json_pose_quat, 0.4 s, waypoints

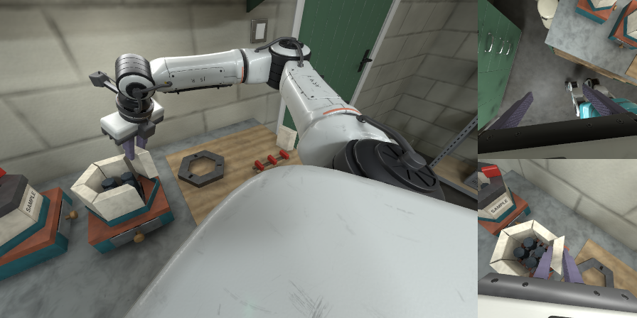R 567 -295 1016, 49 -1 -87, -2 -100 0, 25. L 348 310 1255, 0 0 -100, 0 -100 0, 128. Base. Head -62 41. Camera 110 -74 1349, 35 -66 -66, -88 -47 0
{"right": {"position": [0.567, -0.295, 1.016], "rotation": [0.002, 0.967, -0.011, 0.256], "gripper": 0.025}, "left": {"position": [0.348, 0.310, 1.255], "rotation": [0.000, -1.000, 0.000, 0.000], "gripper": 0.128}, "base": [0.000, 0.000, 0.000], "head": [-1.083, 0.721]}

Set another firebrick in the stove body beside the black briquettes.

{"right": {"position": [0.566, -0.286, 1.017], "rotation": [0.002, 0.967, -0.010, 0.256], "gripper": 0.015}}
